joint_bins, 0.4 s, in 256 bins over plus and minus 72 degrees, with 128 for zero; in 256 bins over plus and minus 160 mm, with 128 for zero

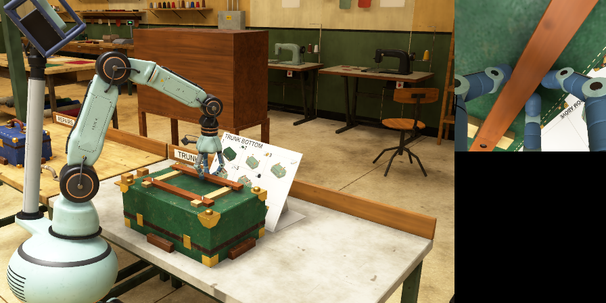R joints 28 6 105 7 62 -30, 365 -185 197, -4 3 -100, 100 -1 -4, 29, tips 0 -29 147, 16 12 144, -14 12 144. Torso joints 160. Base. Camera -726 -1255 774, 71 63 -31, 66 -75 -1

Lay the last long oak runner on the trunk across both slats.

128 128 128 128 127 128 26 128 128 128 128 128 128 127 128 128 128 128 128 128
